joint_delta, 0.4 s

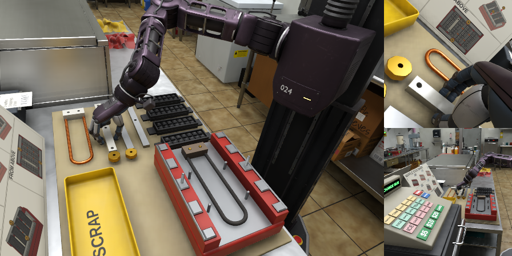R joints 104 62 -123 108 48 -58 86, 531 -299 21, 3 0 -100, 93 -36 3, 25, tips 13 20 104, 21 57 106, 5 58 105, -8 36 48, -18 35 43. Torso joints 576. Base. Camera 797 207 484, -62 -51 -60, -70 71 11

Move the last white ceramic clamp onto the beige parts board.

R506501502502506495495511t499493500i499504499m500504500r500498506l500498505 B500500500
